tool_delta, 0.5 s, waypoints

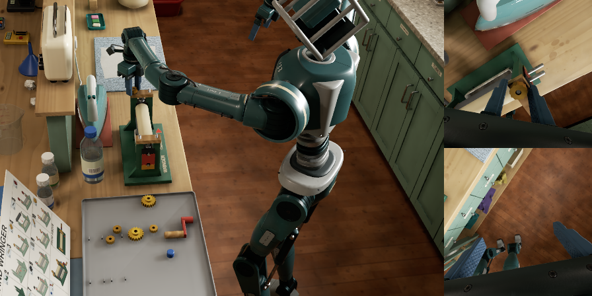R 238 1093 1953, -23 96 12, 50 1 87, 110. L -201 1223 1704, 0 100 0, 56 0 83, 34. Base. Camera 2286, 6 65 76, 100 -9 0

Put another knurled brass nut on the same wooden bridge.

R500500500 L478479461500500489510 B500500500
